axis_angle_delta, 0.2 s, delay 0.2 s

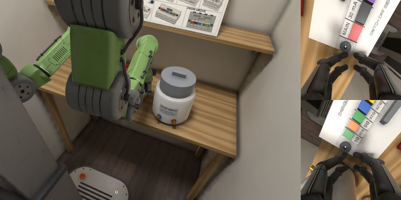R 440 -152 867, 0 0 -100, 84 55 -1, 11, tips 19 -14 146, 18 13 146, -18 14 147, -18 -14 147. L 382 144 868, 0 0 -100, -93 -36 0, 11, tips 18 13 146, 18 -14 147, -18 -14 147, -18 15 147. Base. Camera -195 -376 1442, 70 20 -68, 35 -93 8

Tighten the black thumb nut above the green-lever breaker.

right position: -1.8 0.3 0.1; rotation: 0.03 -0.02 -1.00 8.9; gripper: 1.2; thumb: 0.0 0.0 0.0; index: 0.0 0.1 0.0; middle: 0.0 0.0 0.0; ring: 0.0 0.0 0.0
left position: 1.7 -0.5 0.0; rotation: 0.00 0.01 -1.00 8.7; gripper: 1.2; thumb: 0.0 0.0 0.0; index: 0.0 0.1 0.0; middle: 0.0 0.0 0.0; ring: 0.0 0.0 0.0
base: 0.0 0.0 0.0
